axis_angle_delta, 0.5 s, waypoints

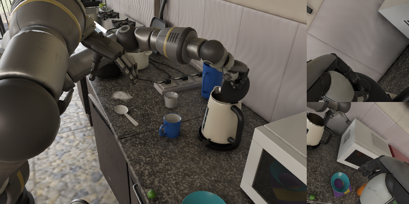R 432 6 1288, 0 0 -100, 100 0 0, 81, tips 13 -10 103, 18 89 104, 3 90 105, -11 90 102, -24 88 86. L 822 266 1129, 15 28 -95, -92 -32 -23, 3, tips 14 -29 104, 13 -50 106, 6 -37 56, -8 -35 50, -18 -34 46. Camera 536 -542 1563, -1 85 -53, 100 1 -1

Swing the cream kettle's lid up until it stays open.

right position: 0.0 0.0 0.0
left position: 0.0 0.0 0.0; rotation: 1.00 0.01 -0.03 0.5; gripper: 1.6; thumb: -0.1 1.0 0.0; index: -0.1 -1.3 -0.1; middle: 0.0 0.1 0.3; ring: 0.0 0.1 0.2; little: 0.0 0.0 0.1
